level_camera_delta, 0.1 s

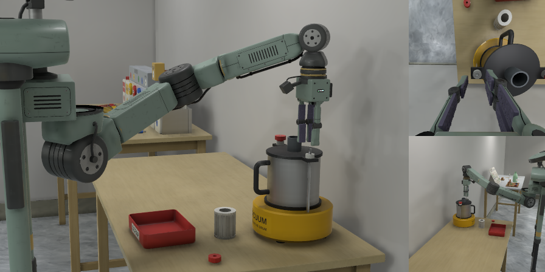R 267 274 1451, 0 100 0, -29 0 96, 36. Base. Camera 557, 0 19 98, 100 0 0

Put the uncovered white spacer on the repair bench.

R500502500 B500500500
